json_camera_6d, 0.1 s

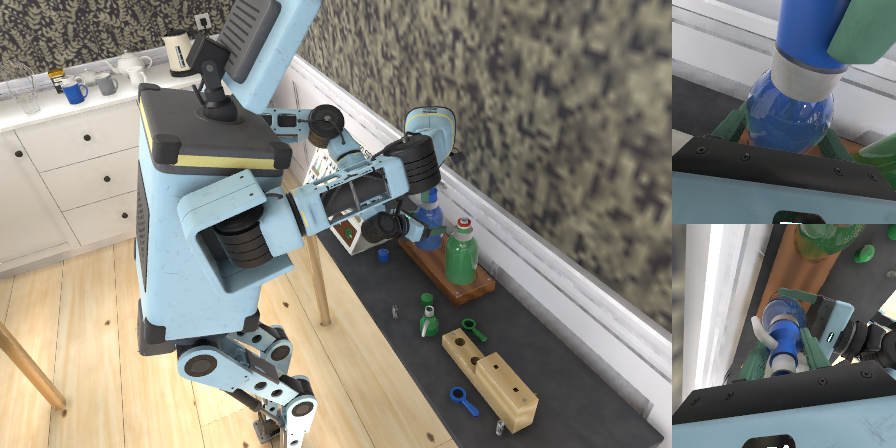R 256 -88 1273, 11 78 61, -49 58 -65, 44. L 275 -5 1343, 79 -7 61, 57 46 -68, 83. Base. Camera 941, -11 -79 -61
{"right": {"position": [0.256, -0.088, 1.273], "rotation": [0.867, 0.228, -0.443, -0.487, 0.578, -0.655], "gripper": 0.044}, "left": {"position": [0.275, -0.005, 1.343], "rotation": [0.232, -0.885, -0.403, 0.571, 0.460, -0.680], "gripper": 0.083}, "base": [0.000, 0.000, 0.000]}

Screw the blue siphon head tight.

{"right": {"position": [0.257, -0.088, 1.272], "rotation": [0.857, 0.238, -0.457, -0.504, 0.573, -0.646], "gripper": 0.035}, "left": {"position": [0.274, -0.005, 1.343], "rotation": [0.231, -0.885, -0.403, 0.572, 0.459, -0.680], "gripper": 0.073}, "base": [0.000, 0.000, 0.000]}
